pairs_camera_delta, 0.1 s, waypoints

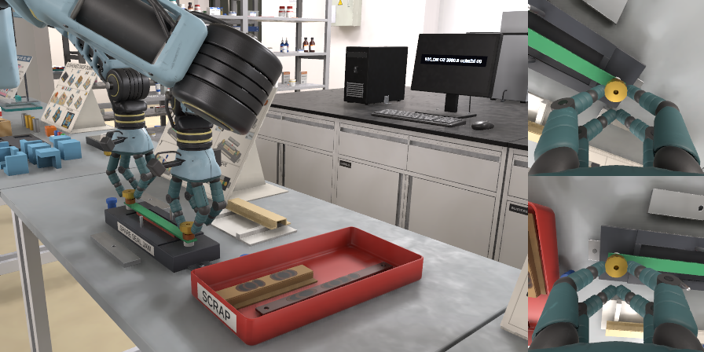R -118 80 882, -1 96 27, -71 -19 67, 22, tips 18 -19 131, 19 20 131, -19 6 127, -19 -6 127. L -276 27 1071, -1 96 27, -93 -10 35, 22, tips 19 19 131, 19 -20 131, -19 -6 127, -19 6 127. Base. Camera 1232, 0 -96 -27

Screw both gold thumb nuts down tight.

R: position x=+1 y=+1 z=-1 rotation rx=+0.0 ry=+4.6 rz=+1.2 grip=-15 thumb thumb_x=+0 thumb_y=+11 thumb_z=-4 index index_x=+0 index_y=-18 index_z=-7 middle middle_x=+0 middle_y=-1 middle_z=-1 ring ring_x=+0 ring_y=+1 ring_z=-1 | L: position x=+1 y=+0 z=+0 rotation rx=+0.1 ry=+4.7 rz=+1.0 grip=-15 thumb thumb_x=+0 thumb_y=-14 thumb_z=-5 index index_x=+0 index_y=+18 index_z=-7 middle middle_x=+0 middle_y=+3 middle_z=-2 ring ring_x=+0 ring_y=-3 ring_z=-2 | base forward=+1 left=+0 turn_left=+0.0
